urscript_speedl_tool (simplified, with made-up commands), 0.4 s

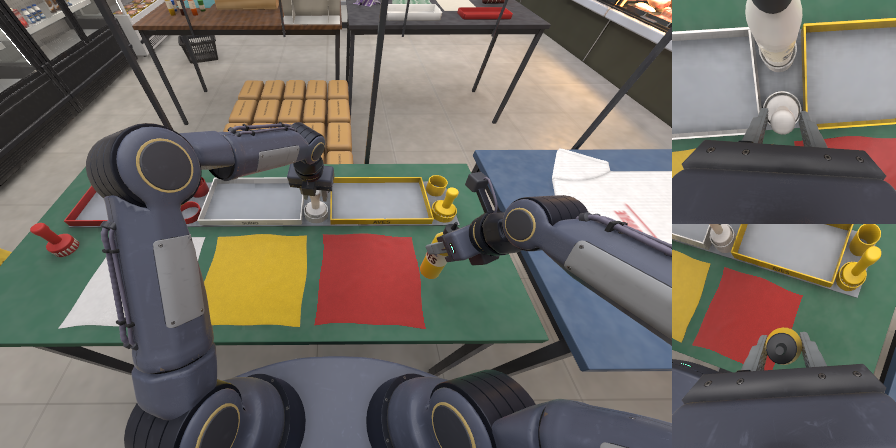R 221 467 310, -20 88 44, 91 0 40, 45. L -59 561 540, 4 97 25, 99 0 -14, 45. Base. Head 0 52. Camera 648, 0 79 61, 100 0 0

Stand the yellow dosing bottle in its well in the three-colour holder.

right: speedl(in_tool([0.009, 0.003, -0.012, -0.01, 0.00, 0.02]), a=5)
right: rq_move(157)
left: speedl(in_tool([0.001, 0.001, -0.014, 0.00, 0.00, 0.00]), a=5)
left: rq_move(135)
set_base([0.000, 0.000, 0.000])
set_head([0.00, 0.00])
